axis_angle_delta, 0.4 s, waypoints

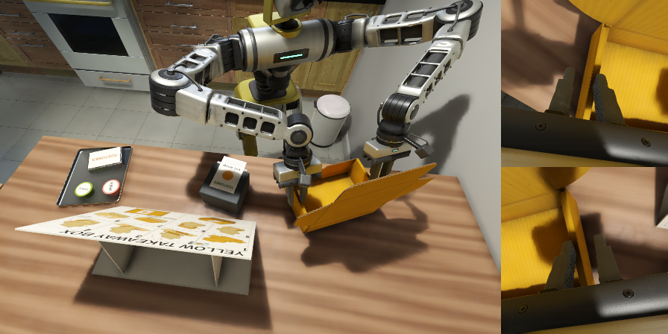R 517 -117 96, 39 1 -92, 0 -100 -1, 24. L 518 138 96, 39 -1 -92, 0 -100 1, 24. Base. Camera 725 -311 660, -51 15 -85, 27 96 1

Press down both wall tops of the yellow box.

right position: 0.0 -0.1 -1.3; rotation: -0.48 0.88 0.02 1.3; gripper: 2.4
left position: 0.0 0.1 -1.4; rotation: 0.57 0.82 0.00 1.2; gripper: 2.4
base: 0.0 0.0 0.0
